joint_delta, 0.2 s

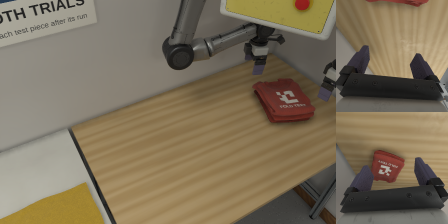R joints 21 60 -88 138 23 -80 15, 159 -228 263, 0 0 -100, -94 34 0, 94. L joints -16 14 -44 129 -2 -107 -8, 182 74 257, 1 0 -100, -81 -59 0, 94. Torso joints 666. Base. Camera -895 -147 998, 62 36 -70, 50 -87 0

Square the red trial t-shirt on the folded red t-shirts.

R449518498527446496594500 L479521502531499496502500 B500500500
